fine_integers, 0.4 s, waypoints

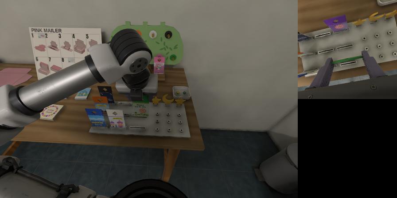R 583 42 929, 40 -1 -92, -3 -100 0, 60. Base. Camera 252 2 1242, 72 2 -69, 3 -100 0
58342,4171,92890,30715,-424,6465,6043,0,0,0

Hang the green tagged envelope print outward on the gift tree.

70297,-3681,97583,30251,-383,8198,5651,-2,-1,0
